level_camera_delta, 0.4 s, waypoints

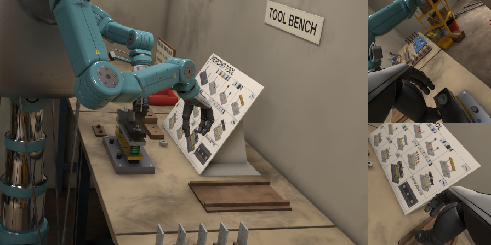R 97 534 1586, 0 100 0, 76 0 65, 41, tips 16 19 124, 24 75 125, 7 76 125. L -79 513 1654, 1 100 0, -32 0 95, 41, tips 15 -19 124, 24 -75 125, 7 -75 125. Base. Camera 1520, 4 31 95, 99 -12 0

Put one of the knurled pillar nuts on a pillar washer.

R457549646500510500501t500499500i500500500m500500500 L494507666500464500501t500501500i500499500m500500500
